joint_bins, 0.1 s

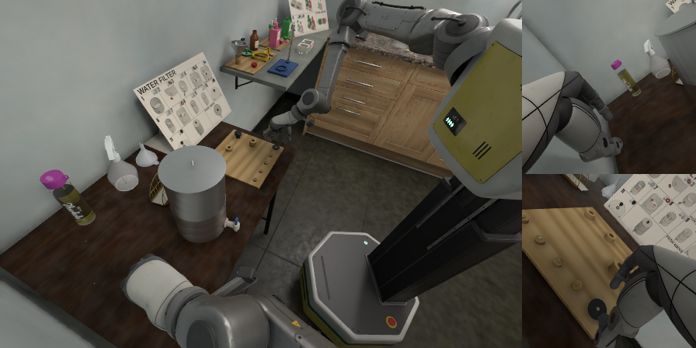R joints 55 77 -114 116 -10 -45 122, 498 -371 52, 1 0 -100, 100 -7 1, 26, tips 15 21 122, 17 80 124, 7 47 80, -11 44 72. L joints 58 63 -78 90 37 -11 49, 781 280 223, 32 -19 -93, -80 46 -37, 16, tips 15 -28 134, 16 -74 135, 7 -46 80, -11 -44 71. Torso joints 784. Base. Camera 624 433 710, -6 -68 -73, -100 0 9

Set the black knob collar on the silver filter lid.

129 126 125 125 125 128 132 63 128 128 128 128 128 128 128 128 128 128 128 128 128 128 128 128 128 128 128 40 128 128 128 128 128 128 128 128 128 128 128 128 128 128 128 128
